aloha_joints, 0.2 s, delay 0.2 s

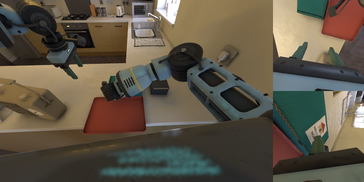R joints 103 -3 -118 88 -133 92 26, 532 -9 99, 75 -36 -56, 57 -8 82, 0. L joints 136 38 -121 98 -70 74 -46, 493 220 261, 18 -1 -98, -98 13 -18, 69. Torso joints 513. Base. Head -8 49. Camera 96 -11 525, 65 -9 -75, -14 -99 0
[2.370, 0.669, -2.111, 1.713, -1.223, 1.293, -0.803, 0.63, 1.799, -0.056, -2.058, 1.535, -2.325, 1.609, 0.452, 0.00, 0.513, 0.000, 0.000, 0.000, -0.141, 0.854]

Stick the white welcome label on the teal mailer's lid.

[2.370, 0.669, -2.111, 1.713, -1.223, 1.293, -0.803, 0.63, 1.780, -0.062, -2.070, 1.518, -2.338, 1.597, 0.458, 0.00, 0.513, 0.000, 0.000, 0.000, -0.139, 0.854]
